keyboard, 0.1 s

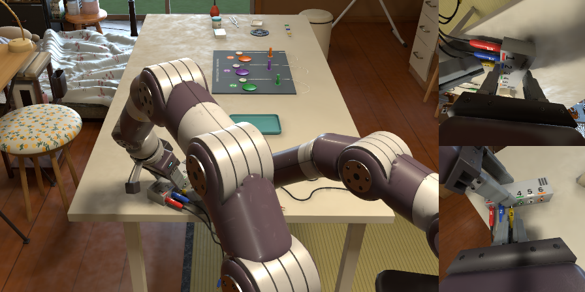R -53 715 873, -68 59 44, 54 0 84, 11. L -115 703 912, 26 87 42, -83 -2 56, 50. Camera 1500, 0 56 83, 100 0 0

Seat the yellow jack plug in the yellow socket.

R> a4 w3 x11 L> x10
